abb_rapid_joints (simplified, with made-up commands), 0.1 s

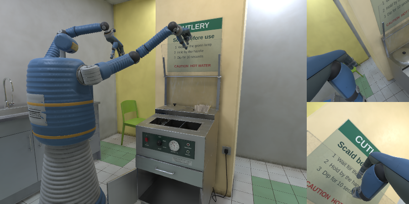R joints 108 4 -124 62 -26 74 124, 881 -680 1451, 68 -19 -71, 72 0 69, 24, tips 26 40 198, 28 110 200, 11 70 120, -19 64 106. L joints 149 12 74 82 112 82 -114, 599 -44 1333, 0 0 -100, -100 0 0, 154, tips 26 17 196, 37 -167 198, 7 -168 200, -22 -169 194. Torso joints 297. Camera -804 -1235 1147, 87 48 -15, 48 -88 0
T_ROB_R: MoveAbsJ [108.0,3.7,-124.1,61.6,-25.7,73.8,124.2], v10, fine, tool0;
T_ROB_R: g_MoveTo 23.7;
T_ROB_R: Set_thumb [26.4,40.2,198.4];
T_ROB_R: Set_index [27.9,109.7,200.2];
T_ROB_R: Set_middle [10.9,69.9,119.7];
T_ROB_R: Set_ring [-18.5,64.3,106.1];
T_ROB_L: MoveAbsJ [148.5,11.9,74.0,82.1,112.3,82.2,-114.2], v10, fine, tool0;
T_ROB_L: g_MoveTo 153.6;
T_ROB_L: Set_thumb [26.4,17.3,196.4];
T_ROB_L: Set_index [37.1,-167.1,198.5];
T_ROB_L: Set_middle [7.1,-167.7,199.6];
T_ROB_L: Set_ring [-22.1,-168.5,193.7];
Set_torso [296.7];

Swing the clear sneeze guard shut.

T_ROB_R: MoveAbsJ [106.9,2.0,-123.5,68.1,-25.5,77.7,121.7], v300, fine, tool0;
T_ROB_R: g_MoveTo 20.6;
T_ROB_R: Set_thumb [26.9,43.0,197.9];
T_ROB_R: Set_index [27.8,107.3,199.7];
T_ROB_R: Set_middle [10.8,70.0,119.5];
T_ROB_R: Set_ring [-18.5,64.3,106.2];
T_ROB_L: MoveAbsJ [148.6,11.9,74.0,82.2,112.3,82.2,-114.2], v10, fine, tool0;
